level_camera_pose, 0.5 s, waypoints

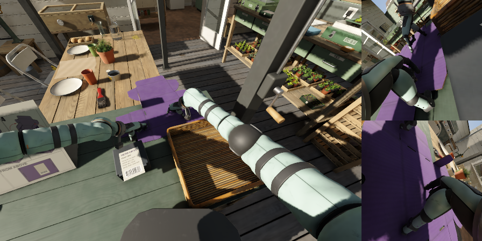R -27 570 503, 7 98 16, -93 0 37, 63, tips 12 -13 102, 12 90 103, 5 36 63. L -196 573 375, 17 98 8, -65 17 -74, 29, tips 12 -10 91, 13 -67 91, 5 -36 62. Base. Head 0 45. Camera 580, 0 78 63, 100 0 0
R493642376507598516407500537063t500500500i500500500m500500500 L451643344517598508435517426029t500500500i500500500m500500500 B500500500 E500500

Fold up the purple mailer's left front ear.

R494645376507599516407500537048t504505502i504501500 L454636346524597511437524426028t500499500m500500501 E501500
